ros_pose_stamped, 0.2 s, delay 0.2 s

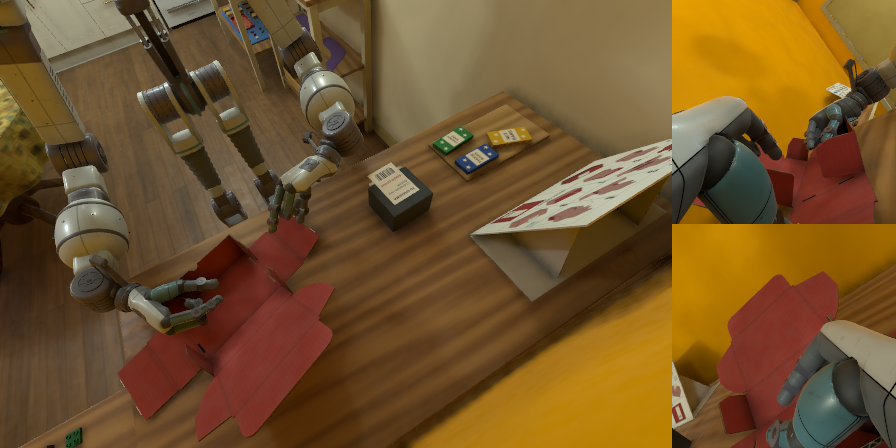R 589 -160 61, 8 96 -27, 100 -7 4, 12, tips 20 33 154, 23 76 155, 9 54 95. L 526 68 83, 31 -60 -73, -33 66 -68, 60, tips 22 -2 153, 21 -111 155, 9 -54 93. Base. Camera 952 35 688, -49 18 -85, 50 86 -11
right_pose: {position: {x: 0.5890, y: -0.1602, z: 0.0614}, orientation: {x: -0.576, y: -0.550, z: -0.453, w: 0.401}}
right_gripper: {position: 0.0117}
right_thumb: {thumb_x: 0.0205, thumb_y: 0.0333, thumb_z: 0.1541}
right_index: {index_x: 0.0235, index_y: 0.0765, index_z: 0.1554}
right_middle: {middle_x: 0.0086, middle_y: 0.0542, middle_z: 0.0952}
left_pose: {position: {x: 0.5262, y: 0.0675, z: 0.0831}, orientation: {x: -0.215, y: 0.906, z: -0.354, w: 0.089}}
left_gripper: {position: 0.0598}
left_thumb: {thumb_x: 0.0218, thumb_y: -0.0022, thumb_z: 0.1534}
left_index: {index_x: 0.0212, index_y: -0.1108, index_z: 0.1550}
left_middle: {middle_x: 0.0087, middle_y: -0.0541, middle_z: 0.0932}
base: {forward: 0.0000, left: 0.0000, turn_left: 0.000}

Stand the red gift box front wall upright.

right_pose: {position: {x: 0.5881, y: -0.1581, z: 0.0585}, orientation: {x: -0.578, y: -0.547, z: -0.454, w: 0.401}}
right_gripper: {position: 0.0066}
right_thumb: {thumb_x: 0.0215, thumb_y: 0.0391, thumb_z: 0.1531}
right_index: {index_x: 0.0234, index_y: 0.0768, index_z: 0.1554}
right_middle: {middle_x: 0.0086, middle_y: 0.0542, middle_z: 0.0942}
left_pose: {position: {x: 0.5309, y: 0.0426, z: 0.1085}, orientation: {x: -0.218, y: 0.896, z: -0.374, w: 0.094}}
left_gripper: {position: 0.0513}
left_thumb: {thumb_x: 0.0237, thumb_y: -0.0114, thumb_z: 0.1538}
left_index: {index_x: 0.0213, index_y: -0.1110, index_z: 0.1550}
base: {forward: 0.0001, left: 0.0000, turn_left: 0.000}
